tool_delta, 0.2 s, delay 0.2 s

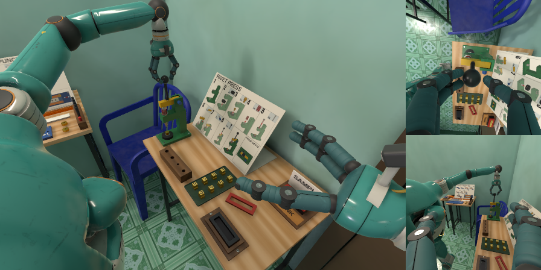R 110 218 218, -71 7 70, 70 -3 71, 126, tips 0 -75 146, 12 74 147, -12 74 147. L -150 354 798, 0 100 -1, 81 1 58, 35, tips 0 26 145, 12 -26 147, -12 -26 147. Base. Camera 670, 0 63 77, 100 0 0

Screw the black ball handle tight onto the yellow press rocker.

R500500500 L502499500498500399502t500500500i500500500m500500500 B500500500
